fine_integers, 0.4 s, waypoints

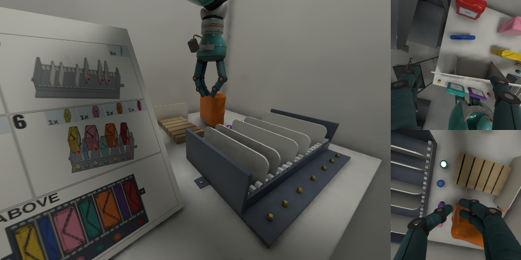R 441 -395 144, 1 0 -100, 100 8 1, 11, tips 0 -15 146, 12 14 147, -12 13 146. L 507 169 357, 0 0 -100, 0 -100 0, 126, tips 0 75 145, 12 -74 147, -12 -74 147. Base. Head -45 24. Camera 170 -65 202, 65 -64 -41, -71 -71 0
44112,-39509,14421,21287,22969,169,1144,0,-1497,14556,1151,1366,14691,-1152,1346,14638,50731,16928,35711,31393,52,64,12610,0,7514,14545,1151,-7405,14655,-1151,-7406,14655,0,0,0,-7832,4205

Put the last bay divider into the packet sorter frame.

59924,-36164,14181,24147,19802,150,1136,0,-1493,14561,1152,1357,14696,-1151,1358,14634,50746,16912,35699,31388,52,58,12610,0,7514,14545,1151,-7405,14655,-1152,-7406,14655,-17,-11,3,-7825,4204
